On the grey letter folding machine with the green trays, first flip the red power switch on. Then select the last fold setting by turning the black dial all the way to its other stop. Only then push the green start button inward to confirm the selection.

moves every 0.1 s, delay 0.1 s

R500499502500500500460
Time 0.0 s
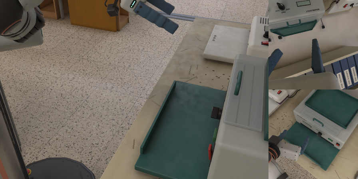C535 R523560418586552498504498600096e443538363

R502498498505504500460
R506495492513511501460
R510492484521519501500
R512490478527525501500
R512490474532529501460
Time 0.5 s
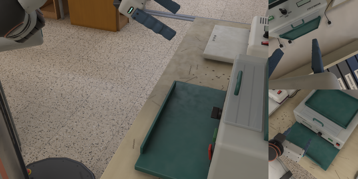C535 R526558412584554493524474593083e443539362

R511491471534532500460
R510492470535533500460
R509493470535534499462
R507495470534535499500
R505497471533535499500
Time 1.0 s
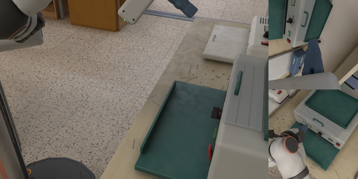C535 R531554395576562481565430529000e445540362

R503498471533535498500
R502499471533535497500
R501500471532536497500
R499502472531537498500
R497503475530537498500
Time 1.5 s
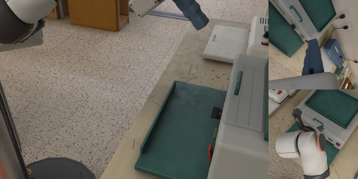C535 R533554378563574476551437441000e446541362

R496503476528536498500
R496503479524532499500
R496504483520527499500
R496503488515522499500
R497502492510516500500
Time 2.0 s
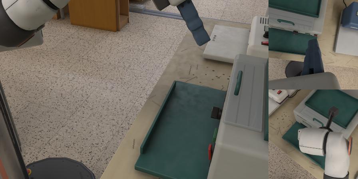C535 R531556366551583479500476403000e448543362

R498501496506509500500
R499500499
hold
hold
hold
hold
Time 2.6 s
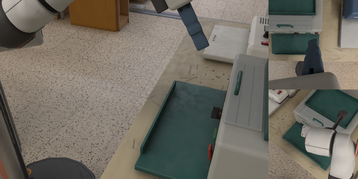C535 R530557364549585480489483402000e448543362

R500499502
R499499503
hold
R500499502
hold
hold
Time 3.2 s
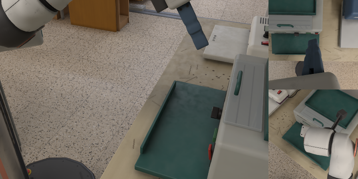C535 R530556364549585480489483402000e448543362

hold
R499503501e501505500
R499508501e501510500
R500514501e501515500
R500519501e501520500
R500523501e502526499
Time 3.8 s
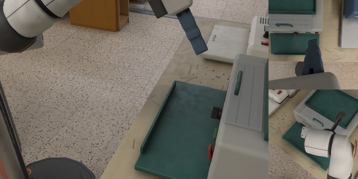C535 R530560364549585480489483402000e448547362

R499525501e503530498
R499524501e502528499
R500523502e502525499
R499519502e501520500
R499519501e500520500
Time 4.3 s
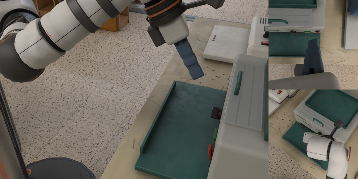C535 R530574364549585480489483402000e449561361

R499520501e500521500
R500522501e501524500
R500522501e501524500
R500521501e500521500
R499521501e500521500
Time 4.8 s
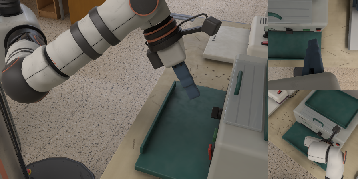C535 R530585364549585480489483402000e449573361

R499521501e501522500
R500522501e501523500
R500521501e501522500
R500521502e501522500
R499518502e500519501
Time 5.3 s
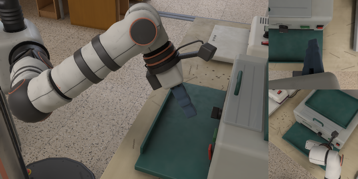C535 R530598364549585480489483402000e449585361

R499514501e497512502
R500509501e497506502
R500504501
hold
hold
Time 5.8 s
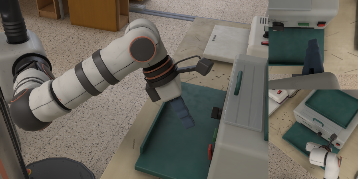C535 R530604364549585480489483402000e448591362

hold
hold
R501507495500503501500
R503514489500506501500
R507517485500509502500
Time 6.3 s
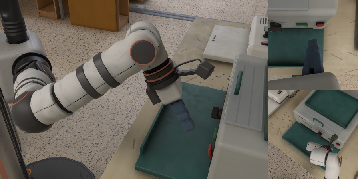C535 R530606362548585478486483402000e448592362

R509515485500510503500
R510510489500508502500
R510504493500505501500
R509500496
R507498498
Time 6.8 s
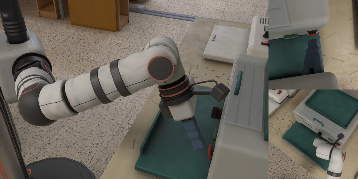C535 R536612356541587473473483405000e451589364

R506499499
R506500499
R507500498
R506501498
hold
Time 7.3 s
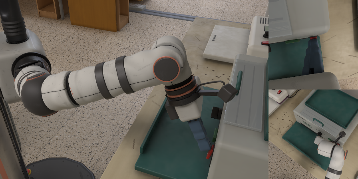C535 R538612355541587473473483405000e453585367

R505501499
hold
hold
R500503506499499499500
R497504514497498498532
R497502522494497496500
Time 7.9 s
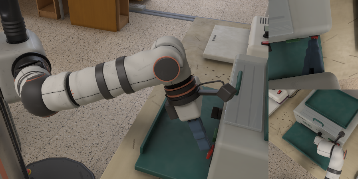C535 R538613356541587473474483405000e453585367

R500498527490496493500
R504497529489494491500
R508497528489492490500
R509498528490491490500
R509499529491491491500
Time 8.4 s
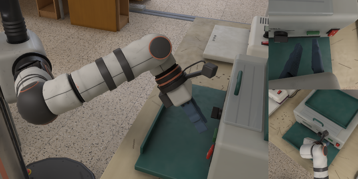C535 R540612370557573463481468407032e451588364

R509500529492490491500
R509501527493490492500
R510504516496493494500
R512507504499496497500
R511506498500498498500
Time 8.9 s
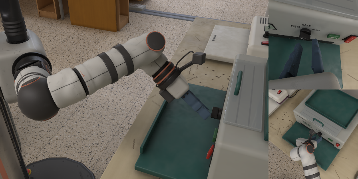C535 R545614382572560464489459410032e451586365

R508504498
R503502500
R500500501
hold
hold
R501502504506504497500
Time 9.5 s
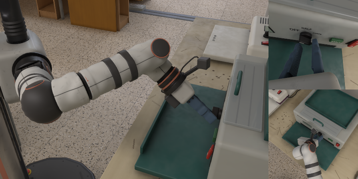C535 R548616381573559465490459409032e453588365

R501504507511508494500
R501504507513509493500
R501504508514509493500
R502503508514510493500
R502501508514510493468
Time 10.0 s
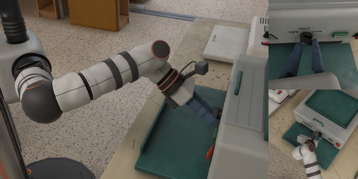C535 R549617382574558466474478406032e453588365

R501499508513509492500
R501498507513509492500
R500498506513509492500
R499499504513510492500
R499499504514510492500
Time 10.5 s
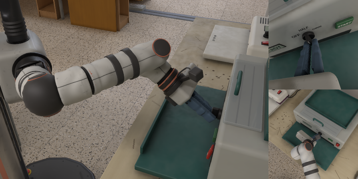C535 R550618385576556466455507411009e453585367

R498498504513510492500
R498498504513510491500
R498497504513511491500
R498497504512511491500
R497496504512511491500
